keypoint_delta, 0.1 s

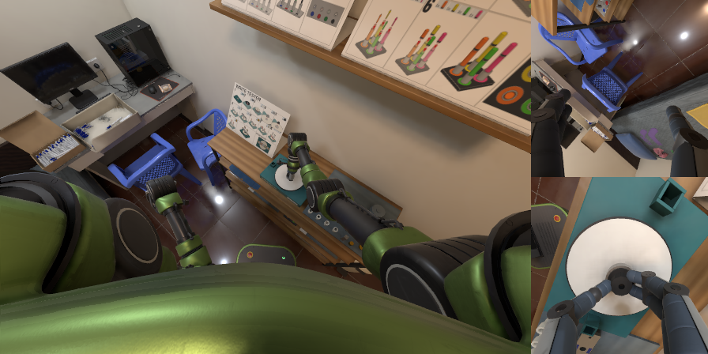R 143 891 455, 1 100 4, 10 -4 99, 19, tips 0 -18 144, 12 18 146, -12 19 146. L -434 766 267, -35 82 45, -12 44 -89, 126, tips 0 75 145, 12 -74 147, -12 -74 147. Base. Camera 980, 0 90 44, 100 0 0

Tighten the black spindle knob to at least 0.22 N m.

R498499502491499518518500475t500514494i500489496m500488496 L501500499499499500499499500i500500500m500500500 B500500500
